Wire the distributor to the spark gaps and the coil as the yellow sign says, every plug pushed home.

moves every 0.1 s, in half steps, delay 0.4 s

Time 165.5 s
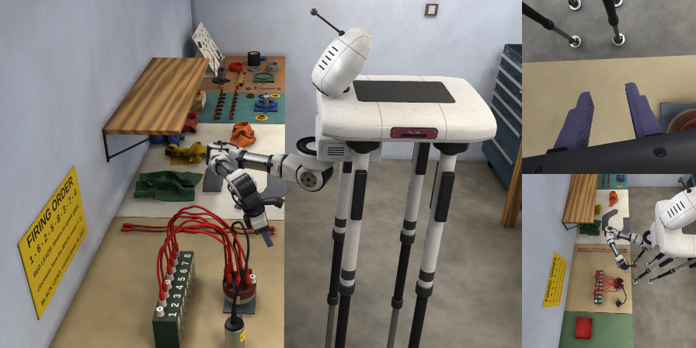C529 R506770613537592509514504401036e462732689

R515546646500510467500e637450604
R521554631499512471500e619446575
R520558610498512477500e595456550
R516560576499508485500
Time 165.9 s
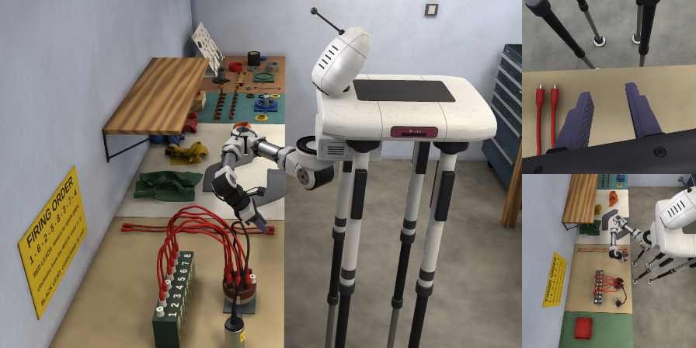C529 R504776638558581511514504401036e483732721

R508552543500504494500
R504532517500500498500
hold
hold
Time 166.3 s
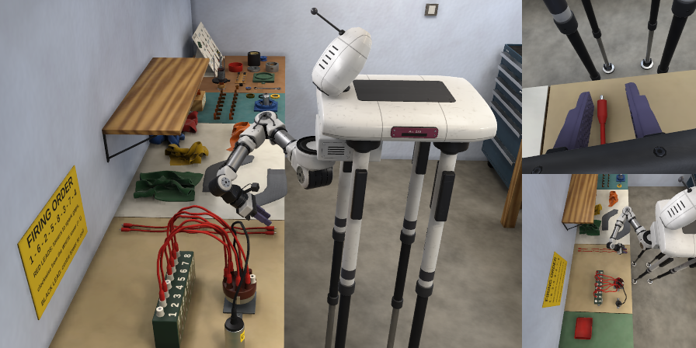C529 R508788666575566504506500400036e506723737

R500500500500500500500
hold
R500508500500504500484
R502522499500510500500
R502536499500514500500
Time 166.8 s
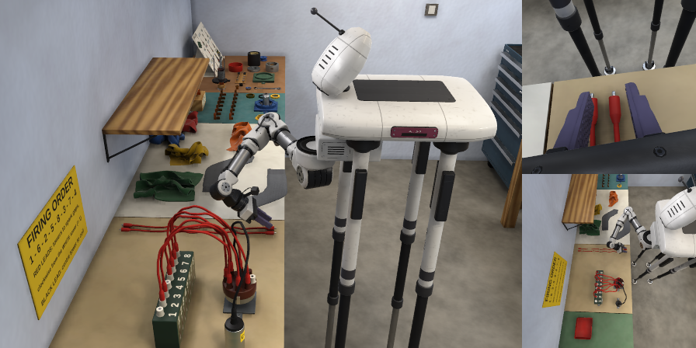C529 R509793670576564504505500400036e510725739

R502544499500512500500
R502542499500508500500
R500534498
R500520500
hold
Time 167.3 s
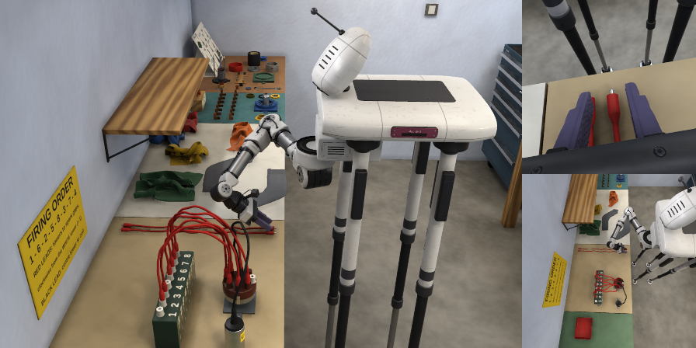C529 R509797670577564500500500400030e512728740

hold
R500502500500502500480
hold
hold
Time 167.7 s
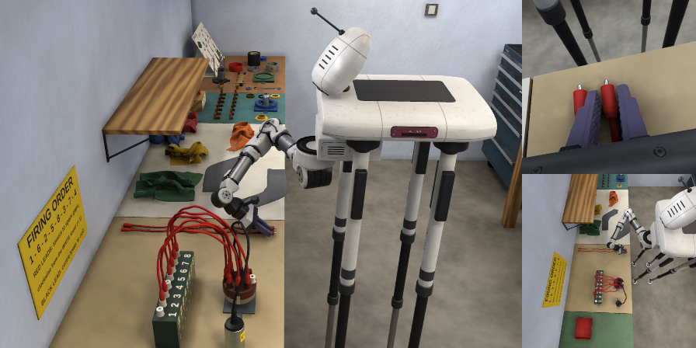C529 R509803670577564497496500400020e512732740

R500502500500500502500
hold
hold
hold
hold
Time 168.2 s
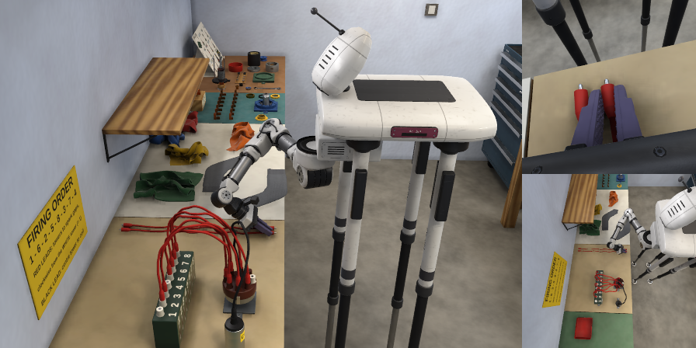C529 R509804670577564496495500400013e512732740

R494484499500500502500
R487462495500500506500
R478436480501500511500
R475424459502500517500e477446486
R476420432506500518500
R481422411506498516500
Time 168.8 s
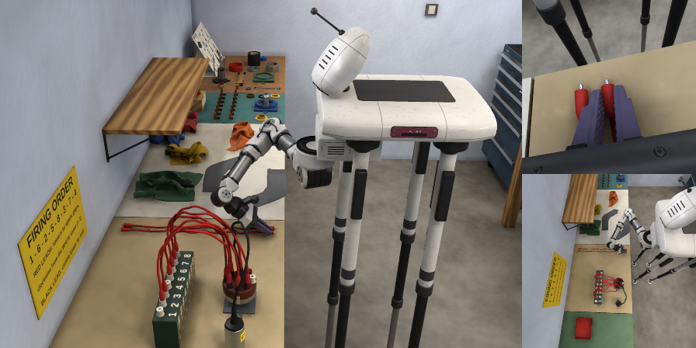C529 R509802670576565496495500400012e512731740

R487426396507496514500
R492432393508494516500
R496438392510494519500
R497444394511496523500e412432404
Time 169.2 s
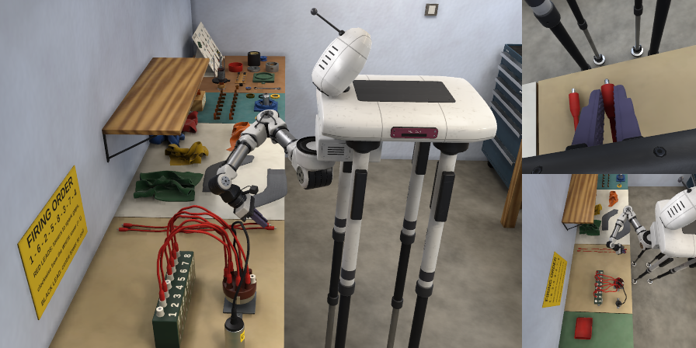C529 R504787660568573499496503400012e508722738

R501450397511498530500e425428397
R504454400512498536500e426454393
R507464405513500540500e426480391
R508474409512502544500e430486382
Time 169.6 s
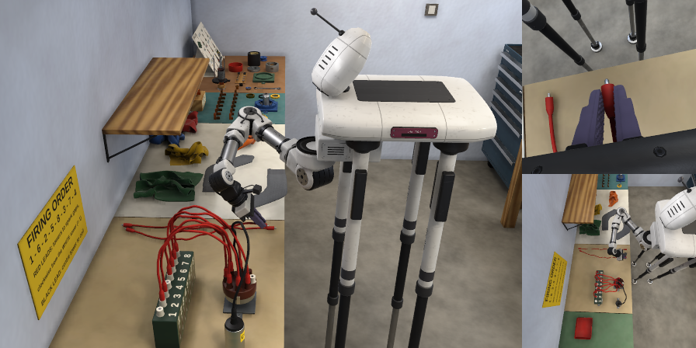C529 R502775642560580506499508400012e489712724

R511488414508502549500e441482372
R510496416505504553500e451482364
R504504419501508554500e464484363
R495506420499512555500e474488364
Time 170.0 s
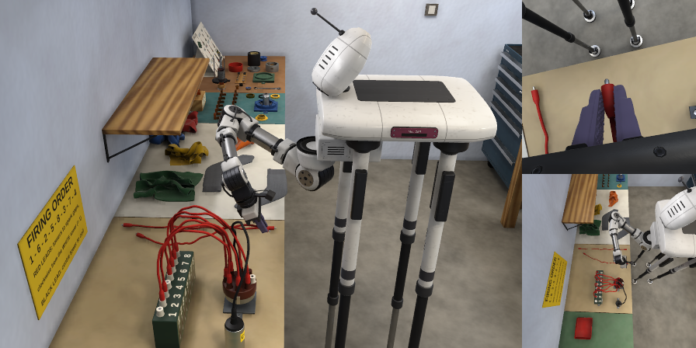C529 R503765619536592515497517402012e474702703

R481506425497514555500e489482371
R472504431496516557500e499482378
R460504438498518557500e510478385
R454506445500518558500e518472393
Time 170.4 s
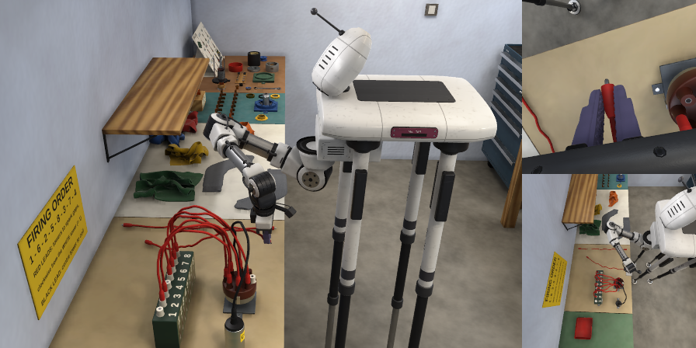C529 R504765602502598517487518402012e464699676

R453510457501516554500
R458516469503512546500
R469522484504508534500
R479522495505506522500
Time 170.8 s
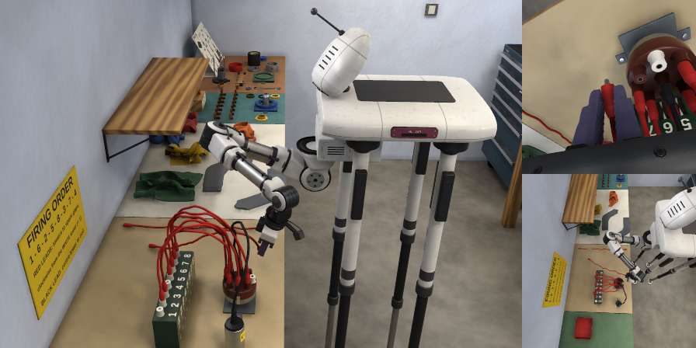C529 R498766589466592518471508405012e463696651

hold
R498504501
hold
R500502500502500500500
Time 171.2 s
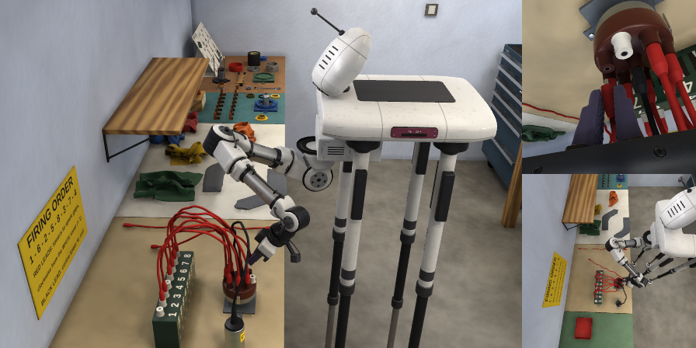C529 R490769583443579523462500407012e468691634

hold
R500500500
hold
hold
